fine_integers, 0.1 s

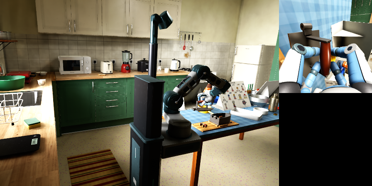R 528 360 171, 9 76 -65, 76 37 54, 38, tips 0 -29 156, 28 0 156, 0 28 157, -29 0 157. Base. Camera -586 -913 633, 37 90 -24, 93 -37 3
52807,35952,17139,-11450,-23598,-11498,3800,0,-2910,15650,2848,0,15626,0,2790,15681,-2885,0,15723,0,0,0

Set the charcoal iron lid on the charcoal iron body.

56145,31632,18547,-10132,-23618,-11401,2334,0,-1258,14901,468,0,14523,0,220,14457,-195,0,14354,-1,0,-1
